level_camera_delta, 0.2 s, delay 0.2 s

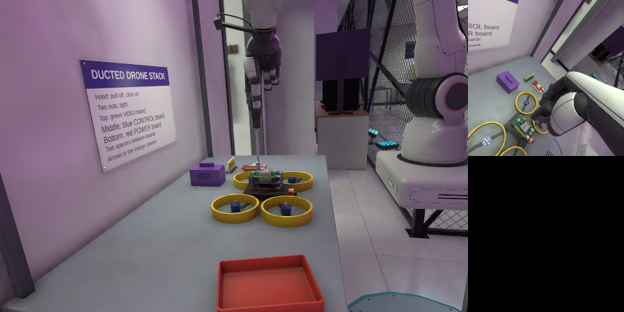R 61 57 831, -2 100 -3, 0 3 100, 26, tips 21 42 177, 34 89 178, 9 89 178, -14 61 79, -31 59 72. Base. Camera 1215, -2 25 97, 100 8 0

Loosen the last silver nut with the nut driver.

R497501501500520498485t501517496i499492498m499491497r500500500l501500500 B500500500
